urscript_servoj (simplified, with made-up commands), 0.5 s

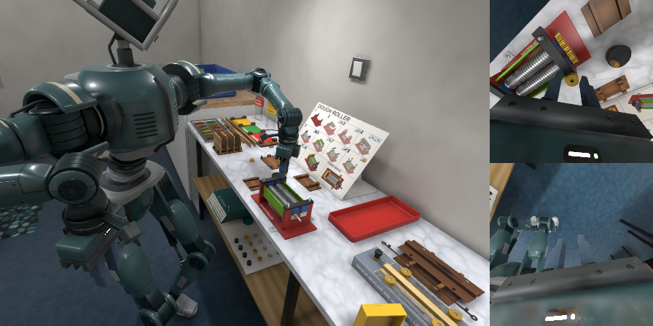R joints 94 96 -93 139 -89 90 28, 270 -346 174, 0 1 -100, 26 -96 -1, 25. L joints 93 58 -104 109 -92 79 52, 431 267 118, 0 0 -100, -2 100 0, 34. Torso joints 405. Base. Camera 623 -551 597, -34 81 -48, 91 41 4
right: servoj([1.6385, 1.6787, -1.6250, 2.4320, -1.5594, 1.5745, 0.4881])
right: rq_move(197)
left: servoj([1.6299, 1.0177, -1.8201, 1.9072, -1.6094, 1.3709, 0.9059])
left: rq_move(177)
set_torso([0.405])
set_base([0.000, 0.000, 0.0000])

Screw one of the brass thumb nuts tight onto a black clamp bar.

right: servoj([1.6361, 1.6792, -1.6276, 2.4320, -1.5630, 1.5710, 0.4876])
left: servoj([1.6311, 1.0153, -1.8257, 1.9060, -1.6103, 1.3686, 2.0230])
set_torso([0.406])
set_base([0.000, 0.000, -0.0003])
